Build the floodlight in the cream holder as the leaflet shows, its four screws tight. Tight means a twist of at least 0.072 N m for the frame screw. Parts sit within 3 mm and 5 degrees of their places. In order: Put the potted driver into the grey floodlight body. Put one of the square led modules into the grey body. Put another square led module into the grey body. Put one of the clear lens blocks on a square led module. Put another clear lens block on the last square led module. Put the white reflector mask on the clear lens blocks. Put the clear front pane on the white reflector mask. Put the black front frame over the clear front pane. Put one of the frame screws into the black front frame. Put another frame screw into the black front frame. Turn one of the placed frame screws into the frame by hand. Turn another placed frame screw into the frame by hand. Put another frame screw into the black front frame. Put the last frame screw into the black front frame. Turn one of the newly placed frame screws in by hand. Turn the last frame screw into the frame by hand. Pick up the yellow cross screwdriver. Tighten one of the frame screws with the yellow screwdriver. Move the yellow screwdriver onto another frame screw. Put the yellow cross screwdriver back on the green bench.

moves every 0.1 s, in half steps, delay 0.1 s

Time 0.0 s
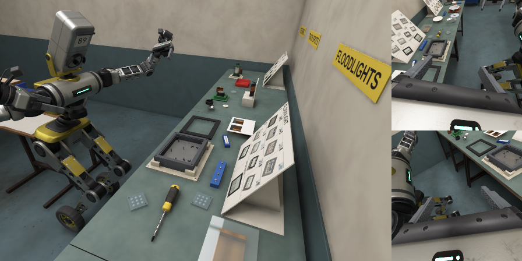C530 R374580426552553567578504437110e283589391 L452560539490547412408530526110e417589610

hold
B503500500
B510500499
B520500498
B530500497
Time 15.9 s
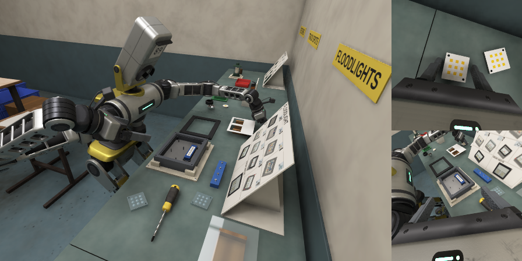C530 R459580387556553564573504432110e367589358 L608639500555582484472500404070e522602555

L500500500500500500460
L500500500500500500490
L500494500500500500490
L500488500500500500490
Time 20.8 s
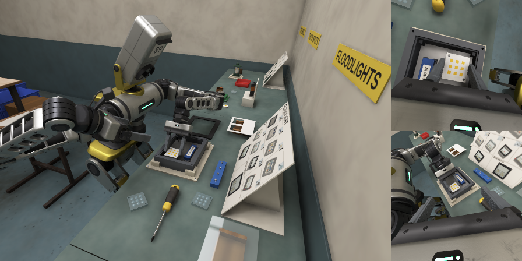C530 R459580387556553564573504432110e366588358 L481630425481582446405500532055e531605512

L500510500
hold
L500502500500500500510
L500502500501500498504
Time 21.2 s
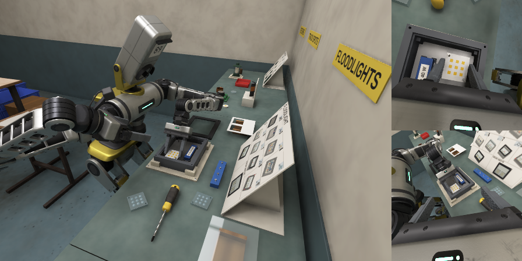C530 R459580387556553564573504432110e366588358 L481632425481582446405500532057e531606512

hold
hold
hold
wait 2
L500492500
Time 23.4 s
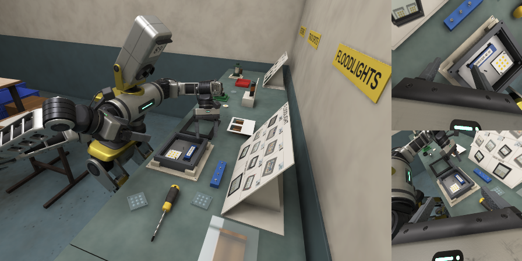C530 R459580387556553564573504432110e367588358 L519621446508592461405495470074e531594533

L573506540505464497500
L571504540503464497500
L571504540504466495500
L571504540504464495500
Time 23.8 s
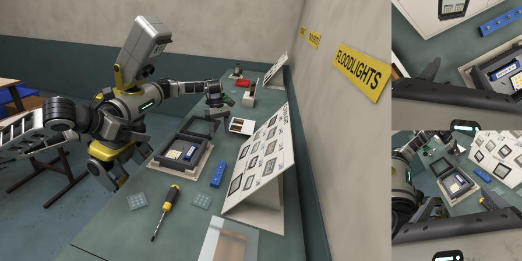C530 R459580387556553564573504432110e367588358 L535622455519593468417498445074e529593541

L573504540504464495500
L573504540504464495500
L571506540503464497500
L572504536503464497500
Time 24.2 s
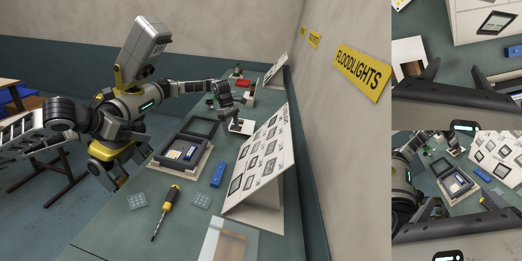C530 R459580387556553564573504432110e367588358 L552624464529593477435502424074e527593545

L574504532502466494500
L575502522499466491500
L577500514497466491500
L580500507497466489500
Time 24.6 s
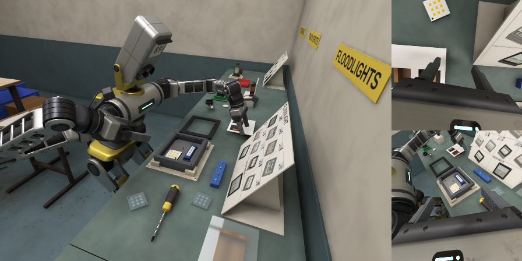C530 R459580387556553564573504432110e367588358 L568624471538591487458504409074e527593545

L580498505497466489500
L581498503495466488500
L581498503495468488500
L579498502495468488500
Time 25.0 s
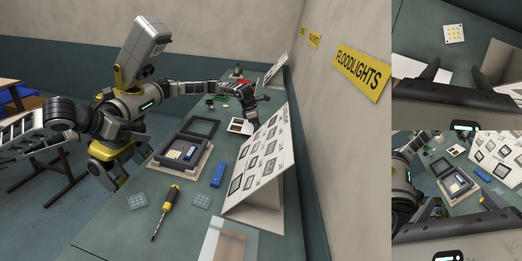C530 R459580387556553564573504432110e367588358 L586624472548588496483504402074e529593538

L579498502496466486500
L573498502495470488500
L562496503495474490500
L546496502497482491500
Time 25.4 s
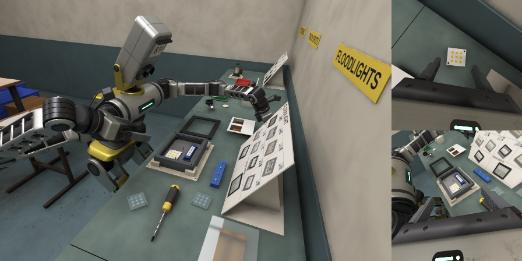C530 R459580387556553564573504432110e367588358 L603624473554584505507501400074e532593529

L527498500500488494500
L513500498
hold
L500500500
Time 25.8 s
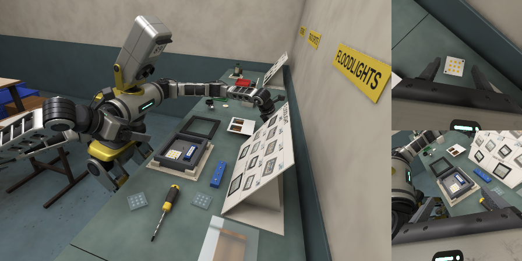C530 R459580387556553564573504432110e367588358 L608624473557582509515501401074e532592523

hold
hold
L502510501
L506520500498500499500
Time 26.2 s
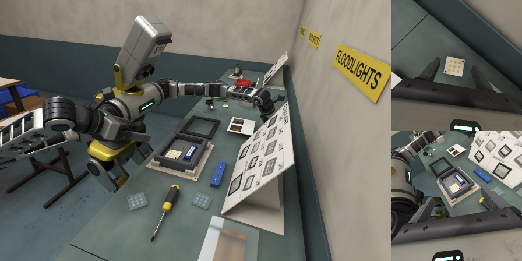C530 R459580387556553564573504432110e367588358 L608624473557582509515501401074e532592523

L508536501
L508548502
L504550501
L502544501
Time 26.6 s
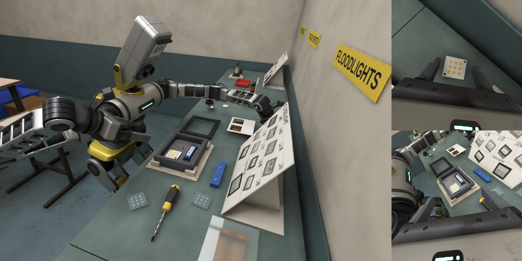C530 R459580387556553564573504432110e367588358 L610633474557582509515500401074e532596523

L500530500
L500516500
hold
hold
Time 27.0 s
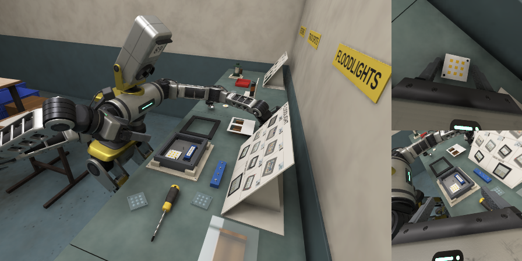C530 R459580387556553564573504432110e367588358 L610638474557582509515500401074e532599523

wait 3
L500500500500500500460
L500500500500500500460
L500500500500500500460
L500500500500500500490
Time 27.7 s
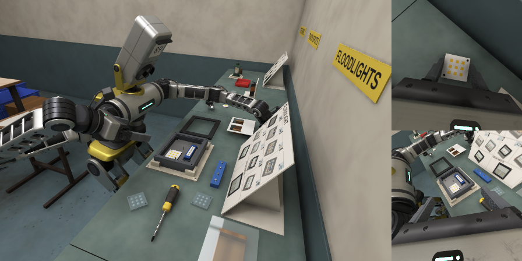C530 R459580387556553564573504432110e367588358 L610638474557582509515500401059e532599523

L500496500500500500490
L500490500500500500490
L500478500
L500466500
L491454501e502470507
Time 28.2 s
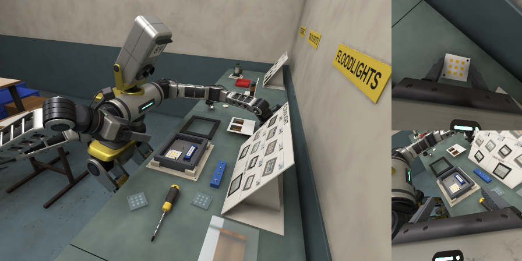C530 R459580387556553564573504432110e367588358 L610635474557582509515500401059e532598523

L479446508e500470519
L463442516
L446442518
L441448521
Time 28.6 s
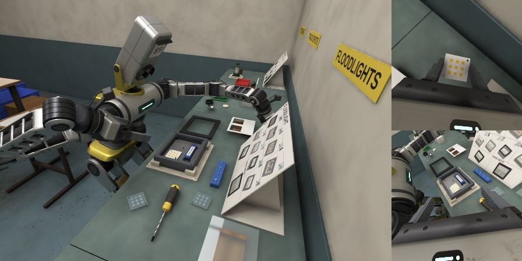C530 R459580387556553564573504432110e367589358 L604623476557582509515500401059e532592528

L443456520
L455468517
L469478511
L484488505
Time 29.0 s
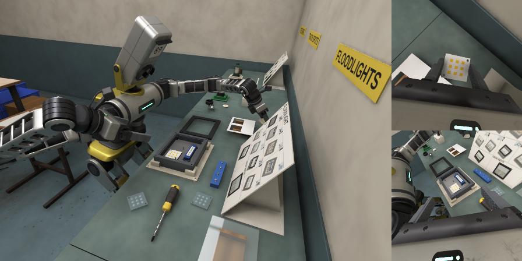C530 R459580387556553564573504432110e367589358 L593614480557581509515500401059e530589536

L493496502
hold
hold
B499500501
B499500509
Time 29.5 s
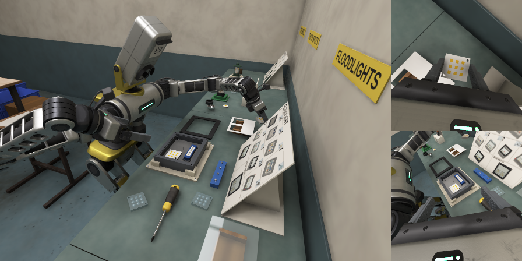C530 R459580387556553564573504432110e367589358 L591613480557582509515500401059e530589538

B500500523
R502500501 L501500503 B501500540
L501500504 B500500553
B500500562
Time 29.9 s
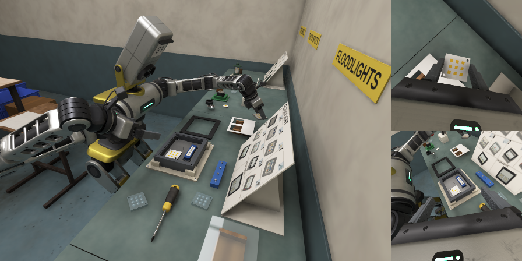C530 R467580390550553569579504439110e375589355 L590613495556582514524500403059e525589545

B500500566
R502500501 L500500500 B500500565
B500500561
B500500552
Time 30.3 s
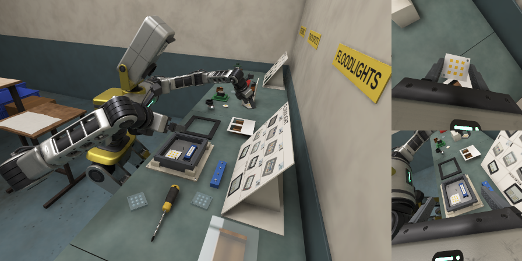C530 R482580401536553577590504456110e399589347 L582613528552582524543500410059e508589564

L501500498 B500500539
R498500499 B500500523
L501500498 B499500506
R499500497 L501500496 B493500489
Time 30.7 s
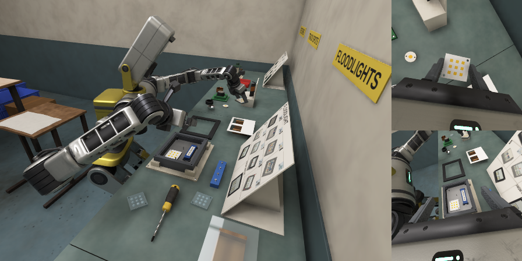C530 R489580407528553580594504465110e415589345 L575613544549582530552500414059e496589574

B483500472
L499496497 B472501457
R494500498 L499496497 B465502445
B460502437
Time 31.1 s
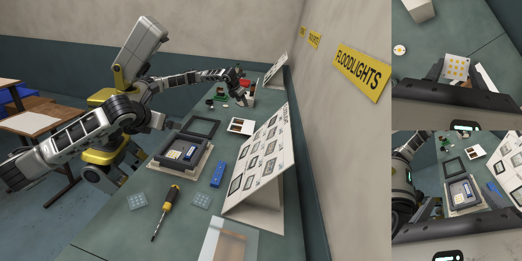C530 R469580400537553576589504454110e388589348 L572613525552582523541500409059e498589564

L501500498500502500500 B459502434
B460503436
L500500500 B464503443
B471501454
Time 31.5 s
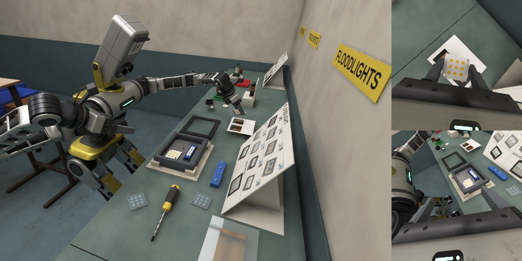C530 R440580395550553569579504439110e355589357 L563613500556582514524500403059e497589553

L499500502 B481500468
R504500499 L501500503 B491500485
L503502505
hold
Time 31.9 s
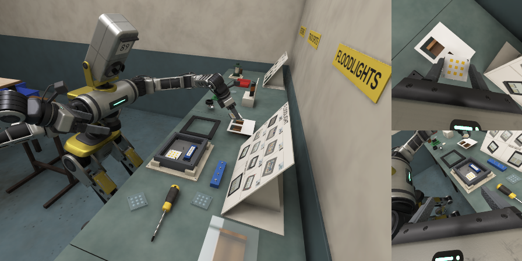C530 R426580394556553564574504433110e334589365 L557613489557582509516500401059e495589546

hold
L498498499500498500500
L500500500
hold
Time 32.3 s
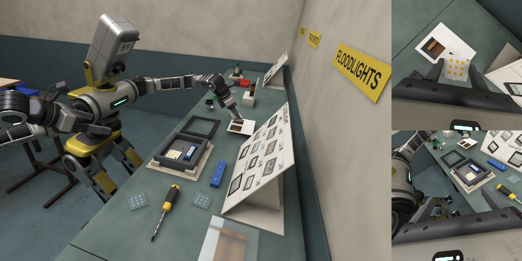C530 R427580394555553565574504433110e335589365 L558613490557582509517500401059e496589546

L500500500
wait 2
L489500494500502500500
L477502486500504500500
L460504474500508500500
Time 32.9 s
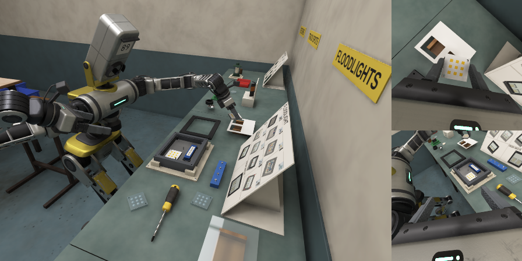C530 R427580394555553565574504433110e335589365 L556614489557582509516500401059e495589546

L443506463500512500500
L425506453500516500500
L415508445500518500500
L411508442499518502500
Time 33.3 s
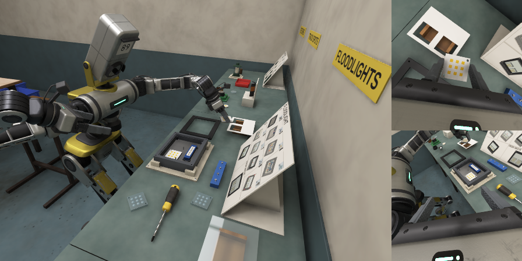C530 R427580394555553565574504433110e335589365 L542615480558581503506500400059e496590546

L411508442499520502500
L411508444500520500500e506494468
L411510444502518501500e506478462
L413508443502518501500e505464459
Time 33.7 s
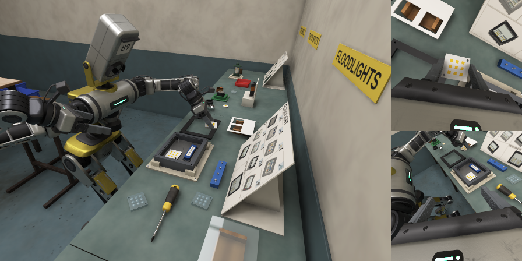C530 R427580394555553565574504433110e335589365 L522617467558582495491500400059e497590541

L415508445499518502500e502466454
L414508447499518502500e501468452
L415508445499518502500e498464447
L422510450500518500500
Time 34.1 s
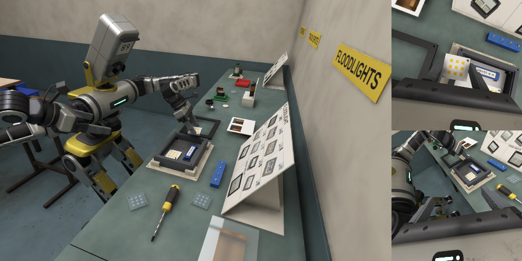C530 R427580394555553565574504433110e335588365 L503619454556582487477500403059e498583531

L435514460500514500500
L456516473500510500500
L474514483500506500500
L488512492
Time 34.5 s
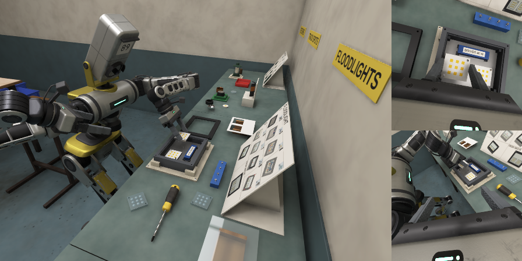C530 R427580394555553565574504433110e335589365 L491622447555582482468500405059e497580519

L499510497
hold
hold
hold
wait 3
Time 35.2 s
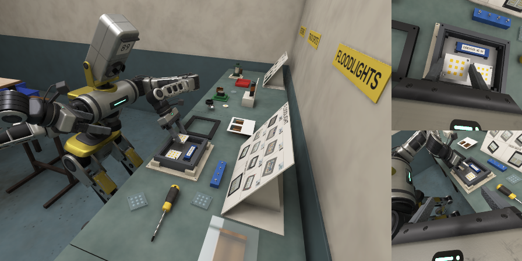C530 R427580394555553565574504433110e335589365 L490623446554582481468500405059e497581518

hold
L498506499
L498516499
L498526499
L498532499
L498530499
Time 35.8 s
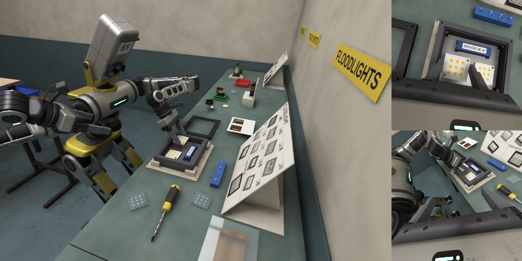C530 R427580394555553565574504433110e335589365 L490627446555582482468500405059e497583518

L500522500
L500514500
L500508500
L500504500
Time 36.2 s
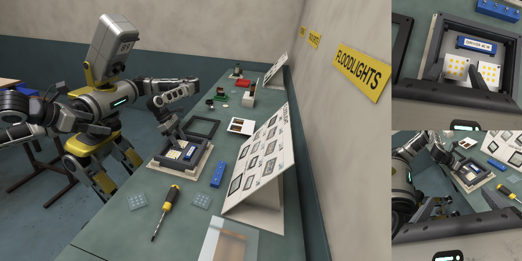C530 R427580394555553565574504433110e335589365 L490632446555582481468500405059e498586517

L500502500500500500510
L500502500500500500505
hold
L500500500
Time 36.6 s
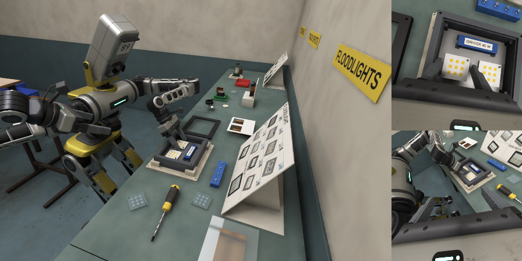C530 R427580394555553565574504433110e335589365 L490632446554582481468500405065e498586517

hold
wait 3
R506510496497502501500 L500492500
R514522488496504505464 L500480500
R526538479493508510500 L500464500
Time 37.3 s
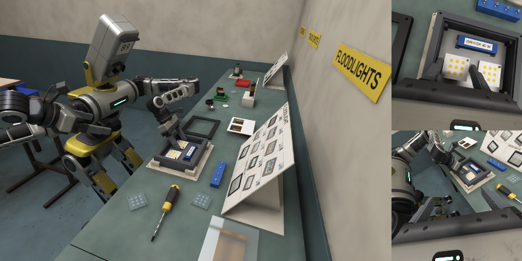C530 R427581394556553564574503433110e335588365 L490632446555582481468500405064e498586517

R537552470487512513500 L501452503
R546566462484514516500 L508446515
R552576456483516520500 L519448531
R555578455481516519500 L531460554500502500500
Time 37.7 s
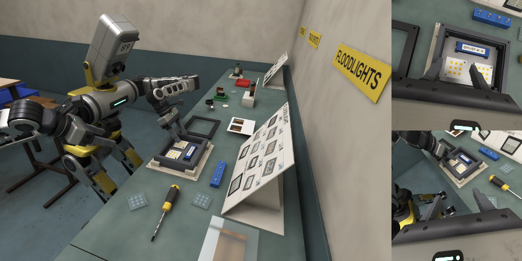C530 R435592388555564555568505427074e340588361 L490622447555582481468500405064e497581519

R555578455481518519500 L539470574
R553578454481518519500 L546476584500504500500e489500612
R553578452481518519500 L550480587e479502617
R548570456484516518500 L550482592500504500500
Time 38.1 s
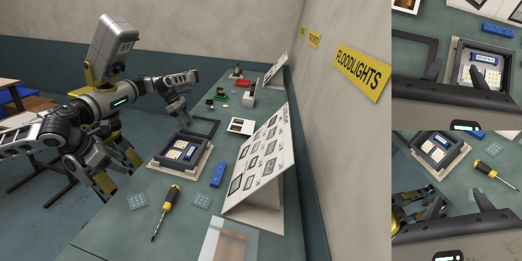C530 R447609378550578538558503418074e351589355 L499614462554582480466500406064e496580539

R539558464484514516500 L550482594
R527540475488510511500 L550482594502504501500
R518526485494506506500 L550482592
R509512492 L548482585500502500500
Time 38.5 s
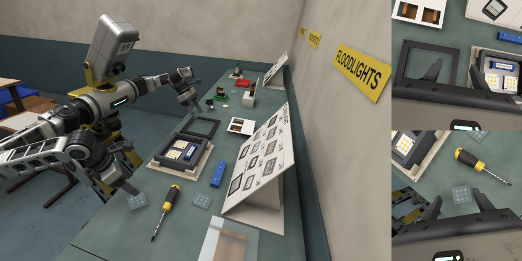C530 R456622370543587525549501413074e363594351 L510610483553582478463500407064e487583564

L541484574500502500500
R500500500 L529488553500502500500
L519494533
L508498515
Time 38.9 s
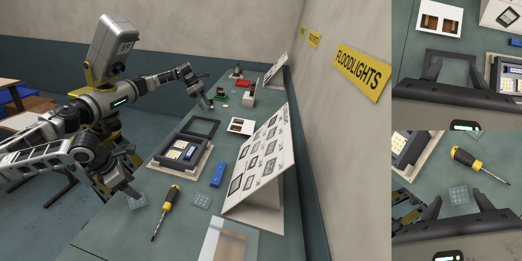C530 R457624369543587524548500412074e364595351 L518607499553582477461500408064e477586578

hold
hold
hold
R502508501
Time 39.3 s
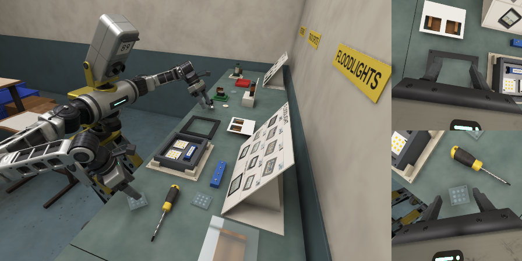C530 R457624369543587524548500412074e364595351 L519607501553582477461500408064e475587580

R504520501
R506538502
R506550502498502499500
R504550501
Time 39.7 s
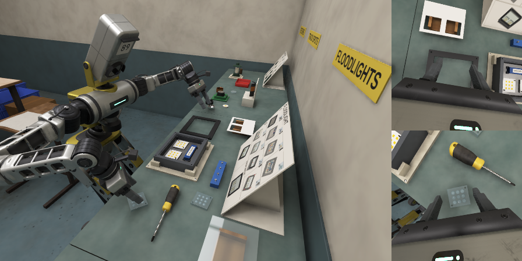C530 R458630369543587523548500412074e364595351 L519607501553582477461500408064e476586579

R502542501
R500530500
R500516500
hold
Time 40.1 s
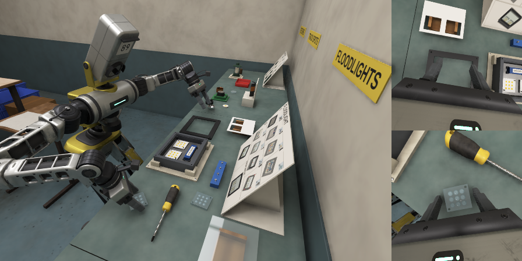C530 R458638369543587523547500412074e363596351 L519607501553582477461500408064e476586579

L502500501
hold
L500500500
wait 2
R500500500500500500460
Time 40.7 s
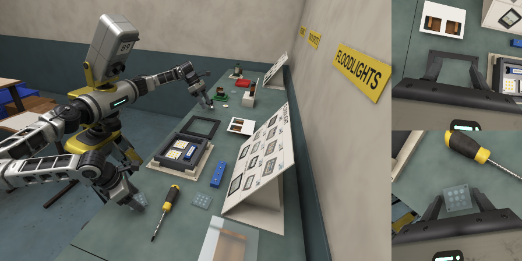C530 R458638369543587523547499412074e363596351 L520607501553582477461500408064e476586579

R500500500500500500460
R500500500500500500460
R500500500500500500490
R500496500500500500490
R500488500500500500490
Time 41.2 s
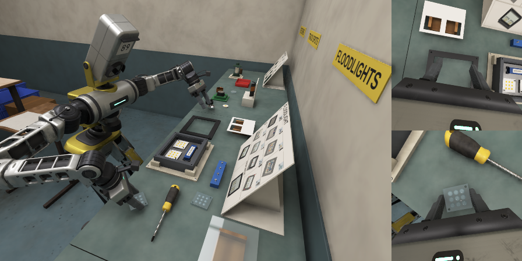C530 R458638369543587523547500412059e363596351 L520607501553582477461500408064e476586579

R501474503
R503460505499502502500
R509454518499508502500
R517458537499516502500
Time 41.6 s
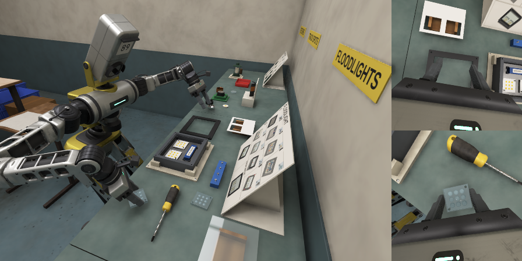C530 R459633370543588522547500412059e364596351 L519607501553582477461500408064e476586579

R526466557499524502500e547500492
R533478574499530502500
R538486584499534502500
R539490586499536502500
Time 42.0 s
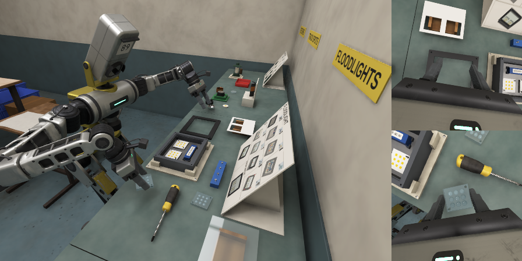C530 R464626382544588514531500405059e375597350 L519607501553582478461500408064e476586579

R539488586500536500500
R539488588500538500500
R539488588501538498500
R538488586501536498500
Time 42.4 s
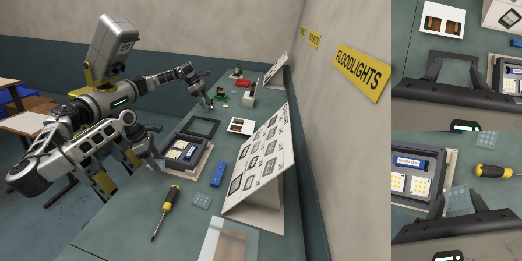C530 R473623401546589501504499400059e400598352 L519607501553582478461500408064e476586579

R536490583501536496500e614478558
R536492579501534496500e599462559
R528498564501526498500e570458550
R516506541501518498500e540460534
